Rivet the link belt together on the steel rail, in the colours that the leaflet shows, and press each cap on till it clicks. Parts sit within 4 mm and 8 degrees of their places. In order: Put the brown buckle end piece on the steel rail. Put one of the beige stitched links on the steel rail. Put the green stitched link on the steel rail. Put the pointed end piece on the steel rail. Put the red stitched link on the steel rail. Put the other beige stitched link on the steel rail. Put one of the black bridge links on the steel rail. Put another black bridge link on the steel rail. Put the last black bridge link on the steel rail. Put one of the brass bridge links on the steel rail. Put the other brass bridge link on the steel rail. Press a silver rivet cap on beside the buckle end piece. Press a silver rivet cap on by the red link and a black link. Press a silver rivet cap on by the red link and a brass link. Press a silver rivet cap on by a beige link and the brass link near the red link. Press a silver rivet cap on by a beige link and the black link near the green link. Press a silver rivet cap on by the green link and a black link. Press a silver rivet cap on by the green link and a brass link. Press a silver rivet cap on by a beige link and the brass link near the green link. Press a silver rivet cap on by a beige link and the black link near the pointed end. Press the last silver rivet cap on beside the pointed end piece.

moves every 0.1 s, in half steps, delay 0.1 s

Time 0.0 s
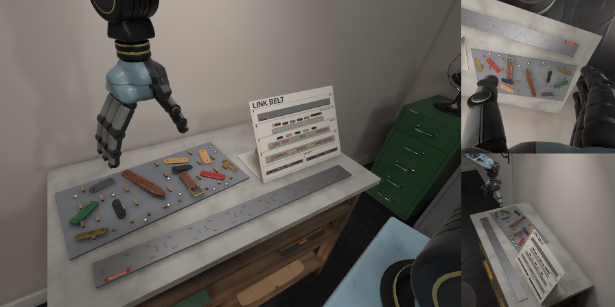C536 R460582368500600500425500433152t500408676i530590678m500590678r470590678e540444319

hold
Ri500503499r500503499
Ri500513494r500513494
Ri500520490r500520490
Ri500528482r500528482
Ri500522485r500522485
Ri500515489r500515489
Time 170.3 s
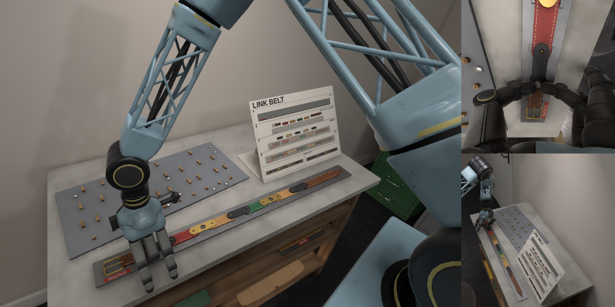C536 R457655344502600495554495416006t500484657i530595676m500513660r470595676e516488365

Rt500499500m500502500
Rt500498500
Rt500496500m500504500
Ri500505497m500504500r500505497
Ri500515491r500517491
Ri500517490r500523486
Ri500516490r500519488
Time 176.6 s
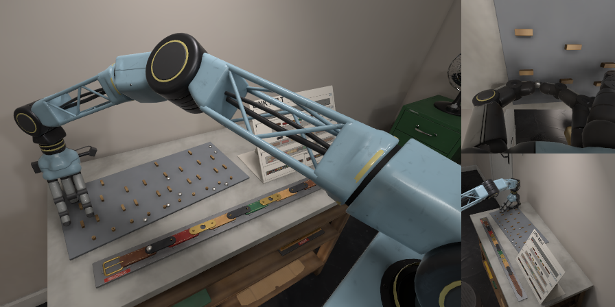C536 R386657391505600492554491416006t500483658i530619662m500513660r470615665e485544365

R501484502i500492506r500495503
R500470500i500492505r500495503
R500462500i500492505r500497502
R500464500i500492505
R500478500i500492505
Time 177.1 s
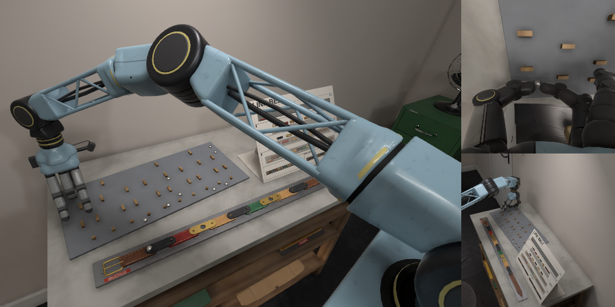C536 R386651391505600493554491416006t500483658i530608669m500513660r470605672e486539365

Ri500492505r500503498
Ri500492504
hold
R504496500i500495502
R517484494500502500500
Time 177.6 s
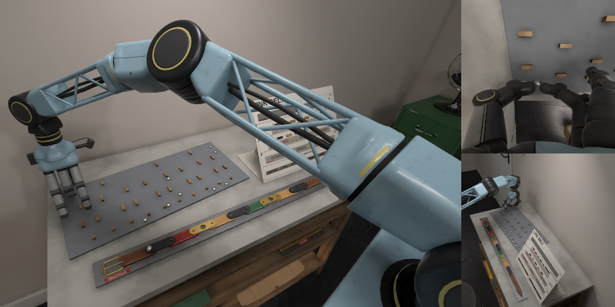C536 R386650391505600492554491416006t500483658i530598675m500513660r470605672e486539365

R534472486500506500500
R558466475500512500500
R579470464500516500500
R596476458500518500500
R606480451498518501500
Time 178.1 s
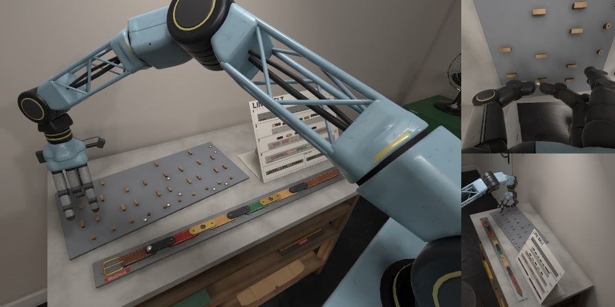C536 R399644385504600493546492412006t500483658i530596676m500513660r470605672e495523369

R614486448497520499500e576410515
R620492447499520498500e572416509
R622496446499520498500e567422500
R622500446496520498500e561426492
R622504446496520498500e556432488
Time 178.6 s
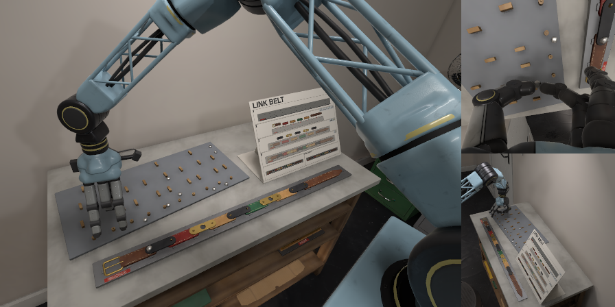C536 R431641370502600493528492404006t500483658i530596676m500513660r470605672e517495371

R621510444499520498500e549436483
R619516445499520498500e540444481
R616520447497520499500
R604528455497518499500
R587534461499516498500
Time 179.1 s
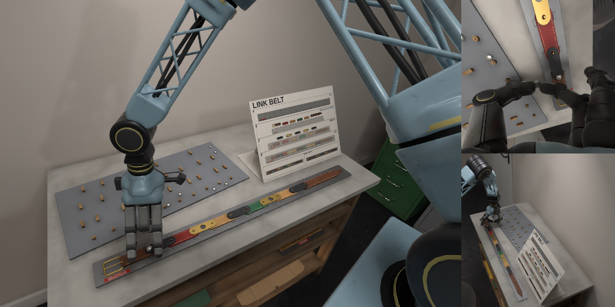C536 R461646356500600492511492401006t500483658i530596676m500513660r470605672e526481365

R558534472499512498500
R536532482
R517520494499502498500
hold
hold
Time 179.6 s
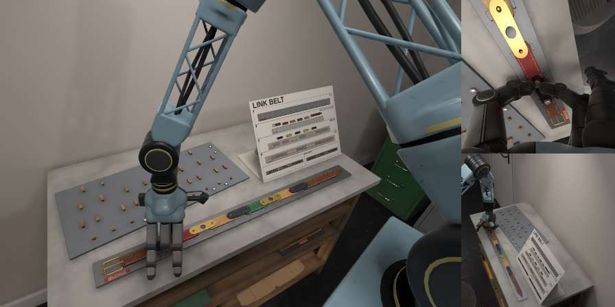C536 R470652352500600491505491400006t500483658i530596676m500513660r470605672e524481364

hold
hold
R499502498501500502500
R499504498
R499506498501500502500
R500508500
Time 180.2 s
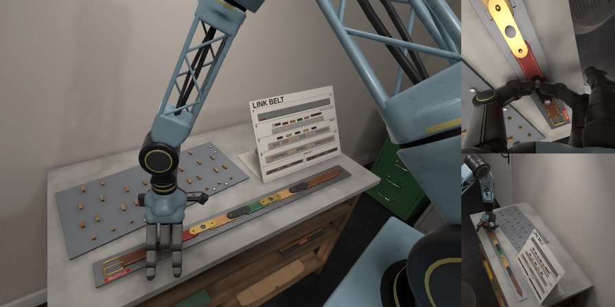C536 R470653352500600492505492400006t500483658i530596676m500513660r470605672e523481363

R501508502
R501506502
R500504500
hold
hold
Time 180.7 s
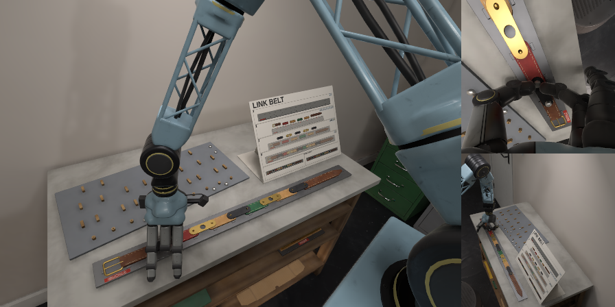C536 R470654352499600492505492400006t500483658i530596676m500513660r470605672e522481363

R500506500
R500508500
R500512500
R500514500
hold
hold
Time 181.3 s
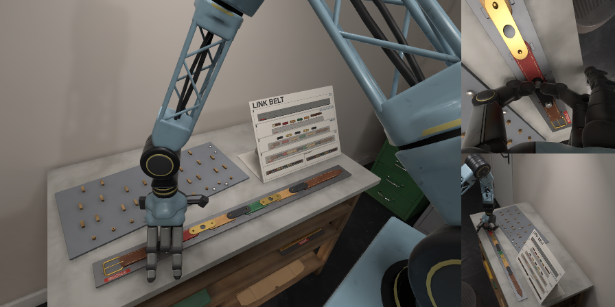C536 R470655352499600492505492400007t500483657i530596676m500513659r470605672e521482363

R500506500t500502500m500496499r500501499
R500500500t500500501m500499500r500501500
Rt500499500m500501500r500501500
hold
Rt500498500m500502500
Rt500498500i500502499m500503500r500501499
Rt500497500m500504500r500502499
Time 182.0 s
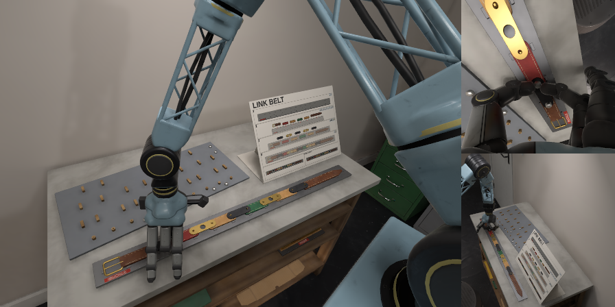C536 R470655352499600492505492400009t500482657i530596676m500514659r470605673e521482363

Ri500511495r500508494
Ri500518489m500503501r500510493
Rt500499501i500519488r500516488
Rt500499501i500516489r500514490
Ri500511492
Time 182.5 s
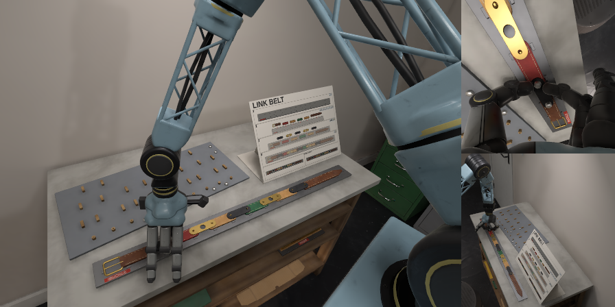C536 R470655352499600492505492400015t500480657i530612667m500518659r470609670e521482363

R500496500i500507495r500505496
R500480500r500506495
R498464501500504500500i500502498r500505495
R492456505500522500500i500502498r500505495
R486458511500542500500
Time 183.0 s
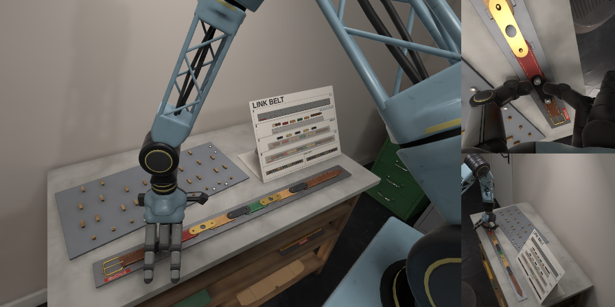C536 R469650352499600492502492400017t500479658i530623658m500519660r470622660e525478361

R477464517502558499500r500505496
R473472522502566499500r500505496
R470480524502570499500
R470486524500570500500r500503497
R470490524500570500500
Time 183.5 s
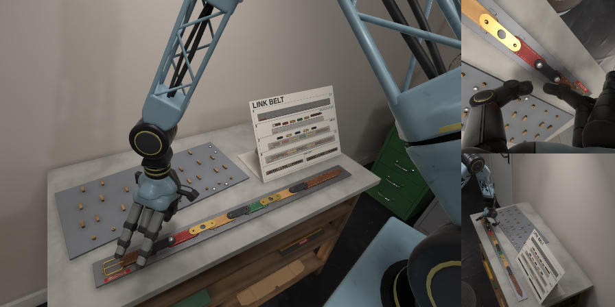C536 R464643357496600494455493411017t500479658i530624657m500519660r470623658e523473355

R470494524500570500500
R468498525502568499500
R470502524502568499500
R470506524502570499500
R471512526502570499500
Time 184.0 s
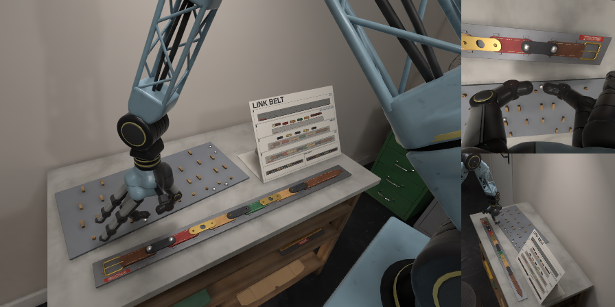C536 R455642364494600498409494460017t500479658i530624657m500519660r470624657e513472347

R470516524500568500500
R472522523500566500500
R476526522502560499500
R480530517502550499500
R488530510500534500500
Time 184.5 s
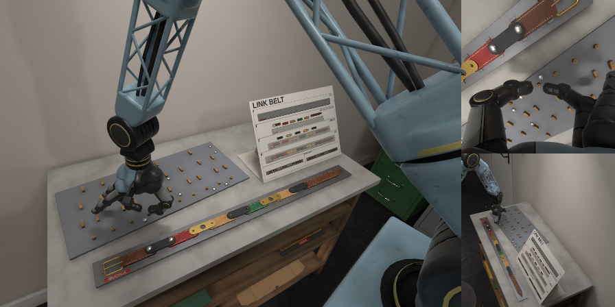C536 R448647370495600501402495518017t500479658i530624657m500519660r470624657e502478342

R493528507501518502500
R497518502
hold
R500500500
R503500501500500500500
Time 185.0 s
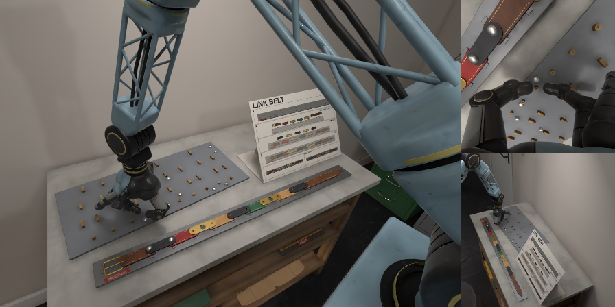C536 R447652371495600502405495529017t500479658i530624657m500519660r470624657e499481342

hold
R500504500
R500506500
R500510500
R502510499
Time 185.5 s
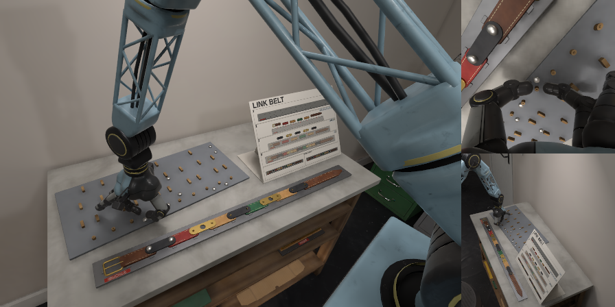C536 R447653371495600502405495529017t500479658i530624657m500519660r470624657e498482343

R502510499
R502508499
R500508500
R500508500
R500510500
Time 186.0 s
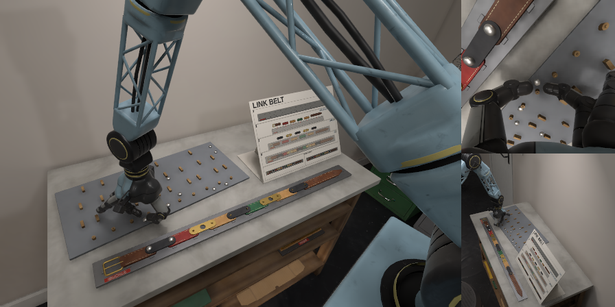C536 R447656371495600502405495529017t500479658i530624657m500519660r470624657e497483343

R500510500
R500510500
R500508500
hold
hold
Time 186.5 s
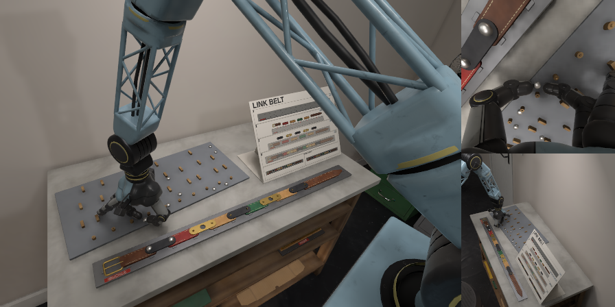C536 R447658371495600502405495529016t500479658i530624657m500519660r470624657e496485344

Rt500502500m500499500
Rt500505500m500496500
hold
Rt500504500m500496500
Rt500503500m500496500
Rt500503500m500496500
Rt500499500m500499500
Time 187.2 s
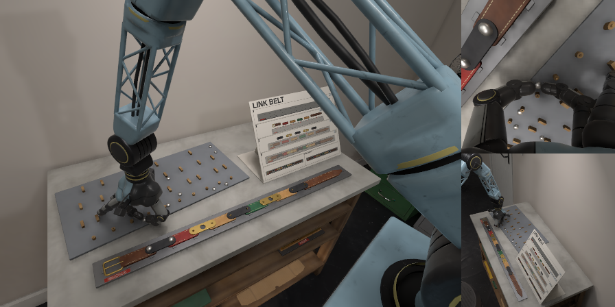C536 R447658371495600502405495529007t500484658i530624657m500514660r470624657e496485344

Rt500501499i500498502m500497498r500498502
R500500500t500501498i500493506m500496497r500493506
R500488500t500503498m500495497
R500474500i500493505m500496499r500492506
R501464502i500494505m500495499r500492506
R503462501t500504499i500492506m500494498r500492506
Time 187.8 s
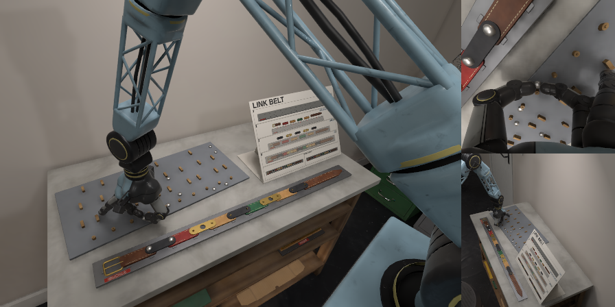C536 R447653371495600502405495529006t500484657i530616664m500513660r470615664e498482343

R502476499t500504498i500492505m500493497r500492505
R499490498t500505498i500494504m500493496r500492505
Ri500494504m500492496r500492505
Ri500492505r500492505
R504496500i500493504r500492504
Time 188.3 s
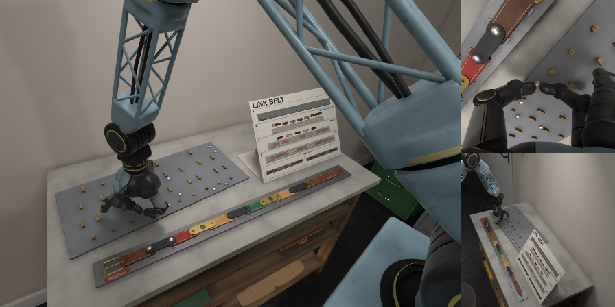C536 R447650371495600502405495529006t500484658i530608670m500513660r470605671e500480342

R512482497
R525466494i500497501r500496502
R555458486i500497501r500496502
R588462477i500496502
R615480472i500495502
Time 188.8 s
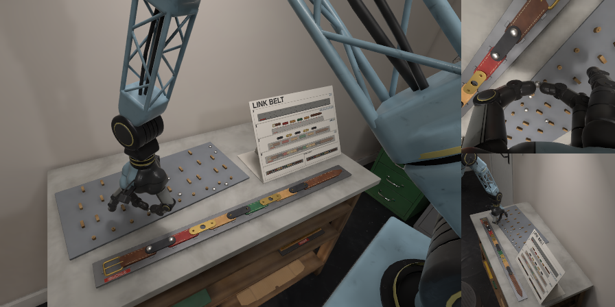C536 R458643368495600502405494529006t500484658i530599674m500513660r470596676e508471339

R625502470
R615528472
R592544477
R560548486
R531542492
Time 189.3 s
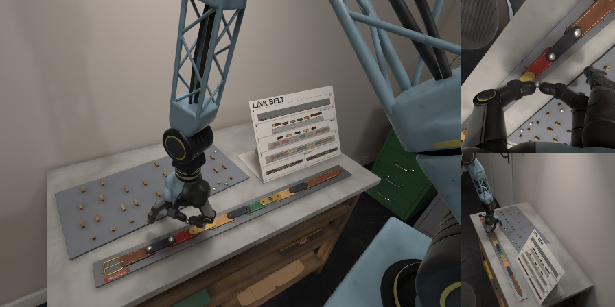C536 R483649362494600502405494529006t500484658i530595676m500513660r470595676e514469343

R511524498
hold
hold
hold
R500500500
R500502500501500502500
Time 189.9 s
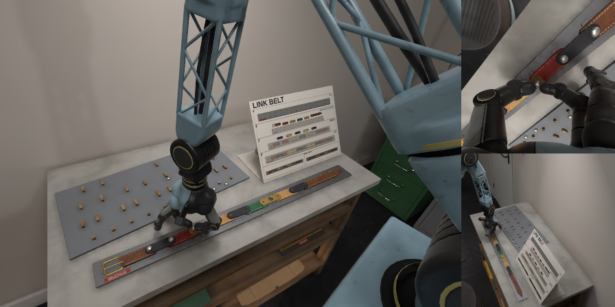C536 R484652361495600502405495529006t500484658i530595676m500513660r470595676e512471344

R500504500503500505500
R500506500
R500506500
R500508500
R500508500
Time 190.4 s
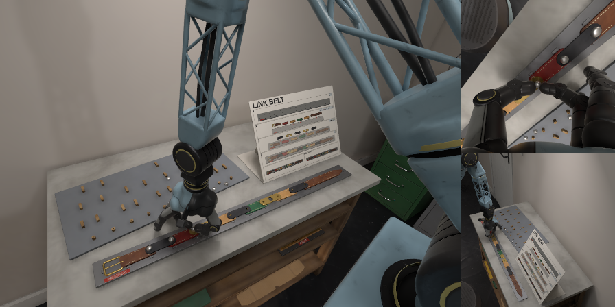C536 R484654361493600503405492529006t500484658i530595676m500513660r470595676e512471344

Rt500505497
R500500500t500504498
hold
hold
hold
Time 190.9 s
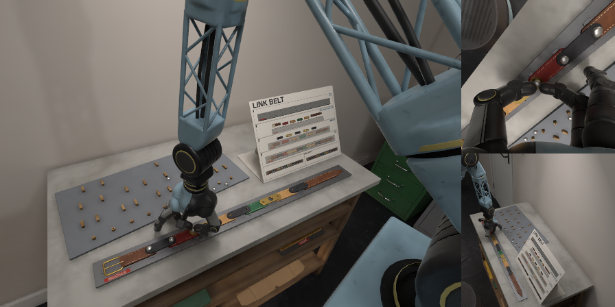C536 R484654361493600503405492529004t500485657i530595676m500512660r470595676e511472344

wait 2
R500504500
R500508500
R500510500
R500512500
Rt500503500m500494497
Rt500502501i500505498m500495498r500505497
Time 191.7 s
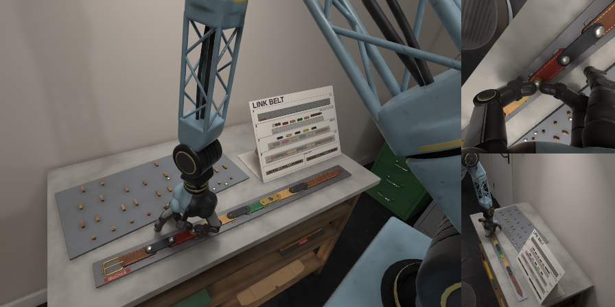C536 R484655361493600503405492529004t500485656i530595676m500513659r470595676e511473345

Ri500508496r500508496
Ri500510495r500510495
Ri500505497m500496498r500505497
R500504500t500501500i500498501m500498499r500497501
R500500500t500499500i500494503m500501500r500493503
hold
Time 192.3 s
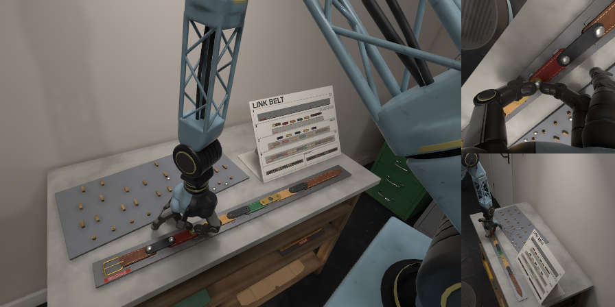C536 R484655361493600503405492529004t500485656i530602673m500513660r470601673e511472345

Rt500498500r500497502
Rt500498500m500502500
Rt500495500m500504500
Rt500494501m500504500
Rt500494501
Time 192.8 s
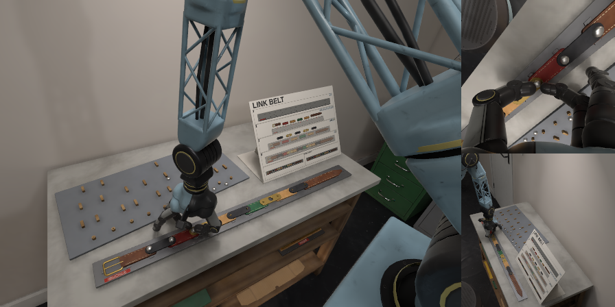C536 R484655361493600503405492529009t500483656i530598675m500515659r470597675e511472345

Rt500494501
hold
hold
Rt500495502
hold
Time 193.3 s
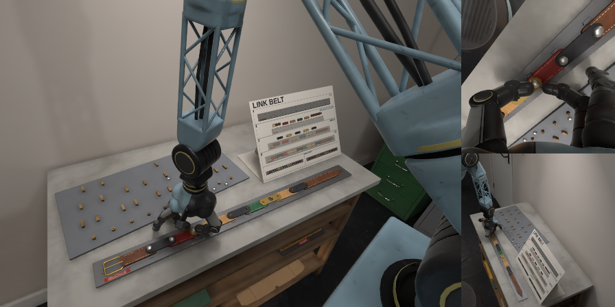C536 R484655362493600503405492529013t500481655i530598675m500517660r470597675e511472345

R504496500
R503478501t500495503
R499456506500502500500
R479438527499512498500
R451438553499522498500
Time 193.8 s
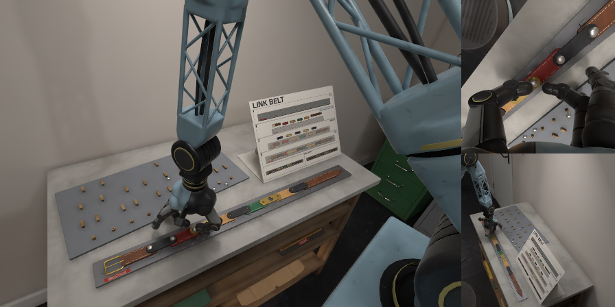C536 R484649362493600503405492531018t500476658i530598675m500517660r470597675e515467342

R425460579499530498500t500501499
R413486591497534499500t500502499
R420518587497534499500t500503498
R435540573499528498500t500504498
R459546543500518500500t500504498
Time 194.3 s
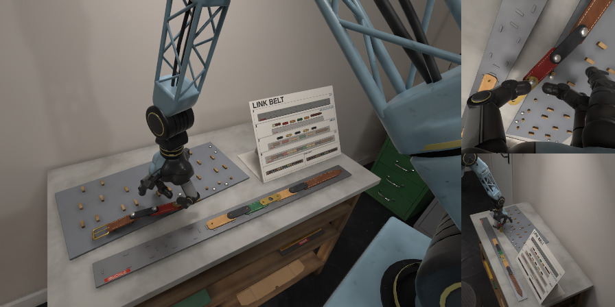C536 R465645382496600503417495555018t500476658i530598675m500517660r470597675e508475346

R478540521501508502500t500504498
R495524508t500504498
hold
Rt500503498
hold
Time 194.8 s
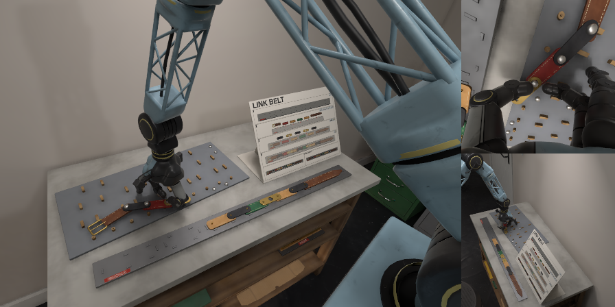C536 R461652387496600503420495560014t500480656i530598675m500517660r470597675e505480348

hold
hold
R500488500
R500478500
R503468498500498500500t500500499
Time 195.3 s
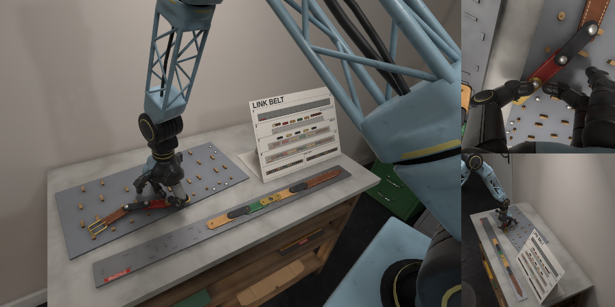C536 R461651387496600503420495560013t500481656i530598675m500517660r470597675e506479347

R510468489500494500500t500500499
R521476477500486500500t500500499
R532488465500480500500t500500499
R536498460500476500500t500500501
R536502460499476498500
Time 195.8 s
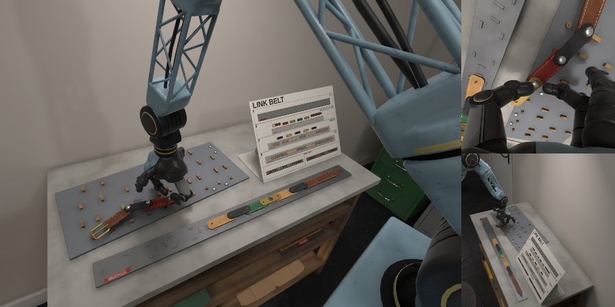C536 R465645383495600503415494553014t500480656i530598675m500517660r470597675e510474345

R531504463497480499500
R526506469497482499500t500501499
R519508478500488500500
R515510486500492500500
hold
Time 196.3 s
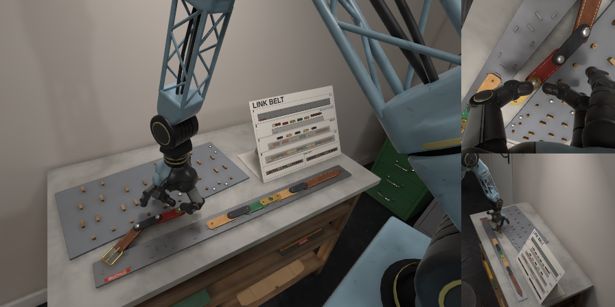C536 R472647374495600502407495537014t500480657i530598675m500517660r470597675e513471345

hold
hold
Rt500501498
hold
R500500500
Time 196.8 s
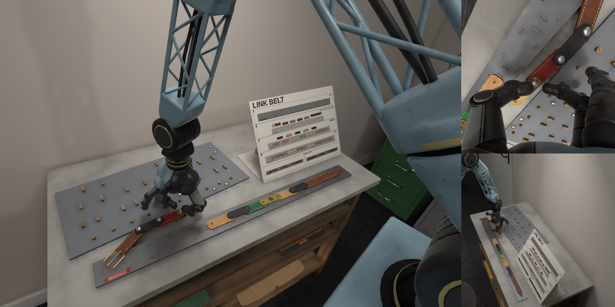C536 R473647373495600502407495536014t500480656i530598675m500517660r470597675e513471345

R500502500
R502504499
R503502498
R507500496t500501500
R511500495
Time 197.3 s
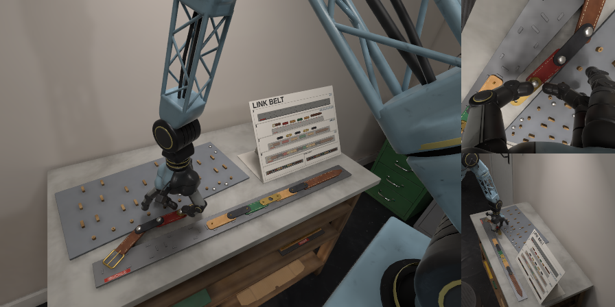C536 R473648373495600502407495536014t500480656i530598675m500517660r470597675e512472345

R513502494
R513502494
R513500491
R515498490
R517498489
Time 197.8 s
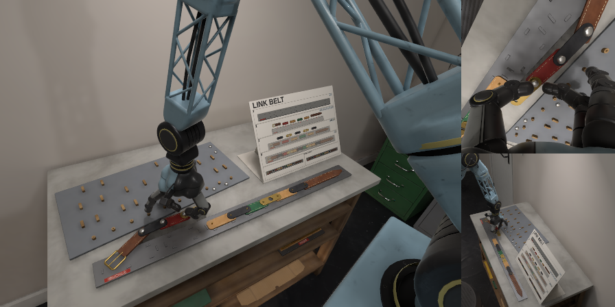C536 R477649371495600502407495536014t500480656i530598675m500517660r470597675e513471345

R516498488
R516500488
R516500488
R516500488t500500501
R515498486t500500501
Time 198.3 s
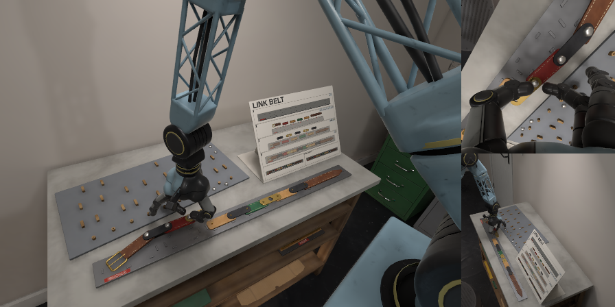C536 R480648369495600502407495536014t500480656i530598675m500517660r470597675e514470344

R514498484
R513500487t500500499
R511500488
R510500489
R508498490t500501499
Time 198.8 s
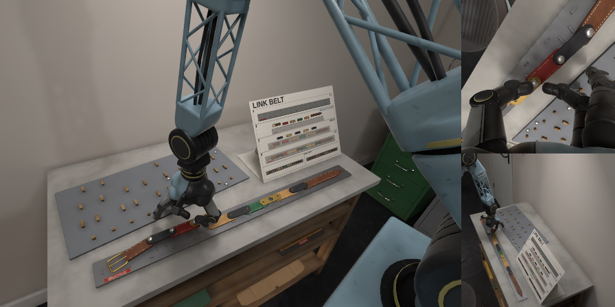C536 R484649365495600502407495536015t500479657i530598675m500517660r470597675e515468343

R508498490
R507498493
R504500495
hold
hold
